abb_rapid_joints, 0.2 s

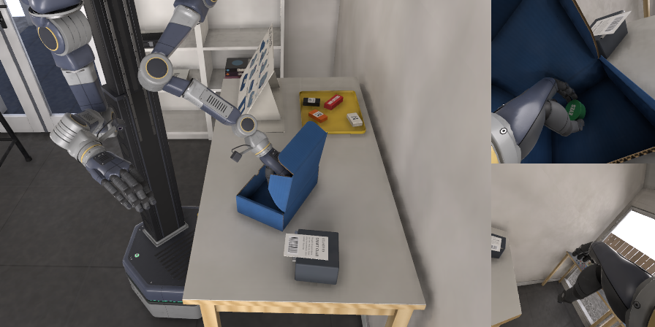R joints -19 2 50 116 43 -58 -41, 502 -291 1109, 57 7 -82, 81 11 58, 88, tips 15 -5 125, 21 98 126, 4 98 125, -12 99 122, -28 99 105. L joints -66 57 127 80 -4 -17 -65, 504 156 847, 13 4 -99, -95 -30 -14, 44, tips 15 -16 124, 23 -74 125, 6 -75 126, -10 -41 61, -21 -40 55. Torso joints 738. Base. Camera 1172 -515 1768, -60 47 -65, 65 76 -5
T_ROB_R: MoveAbsJ [-19.3,1.6,50.1,116.2,43.0,-58.3,-41.1], vmax, fine, tool0;
T_ROB_R: g_MoveTo 88.3;
T_ROB_R: Set_thumb [15.3,-5.0,124.6];
T_ROB_R: Set_index [21.0,98.2,125.7];
T_ROB_R: Set_middle [3.9,98.3,125.3];
T_ROB_R: Set_ring [-12.2,98.8,122.0];
T_ROB_R: Set_little [-28.0,98.7,105.3];
T_ROB_L: MoveAbsJ [-65.8,56.9,126.6,79.7,-3.6,-17.0,-65.1], vmax, fine, tool0;
T_ROB_L: g_MoveTo 43.9;
T_ROB_L: Set_thumb [15.0,-15.9,124.1];
T_ROB_L: Set_index [23.2,-74.5,125.2];
T_ROB_L: Set_middle [6.3,-75.1,125.6];
T_ROB_L: Set_ring [-9.7,-40.9,60.9];
T_ROB_L: Set_little [-21.4,-39.7,55.0];
Set_torso [738.4];
Set_base [0.0,0.0,0.0];

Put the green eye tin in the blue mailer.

T_ROB_R: MoveAbsJ [-19.3,1.3,50.1,116.3,43.3,-58.2,-41.1], vmax, fine, tool0;
T_ROB_R: Set_thumb [15.4,-5.1,124.6];
T_ROB_R: Set_index [20.9,98.0,125.6];
T_ROB_R: Set_middle [3.7,97.9,125.3];
T_ROB_R: Set_ring [-12.2,98.6,122.1];
T_ROB_R: Set_little [-27.5,98.7,105.1];
T_ROB_L: MoveAbsJ [-72.1,62.7,130.0,91.1,-3.3,-20.6,-66.6], vmax, fine, tool0;
T_ROB_L: g_MoveTo 42.3;
T_ROB_L: Set_thumb [14.9,-17.4,124.1];
T_ROB_L: Set_index [23.1,-74.2,125.7];
T_ROB_L: Set_middle [6.3,-72.9,125.3];
T_ROB_L: Set_ring [-9.7,-40.9,62.8];
T_ROB_L: Set_little [-21.4,-40.0,56.9];
Set_base [-0.1,0.0,0.0];
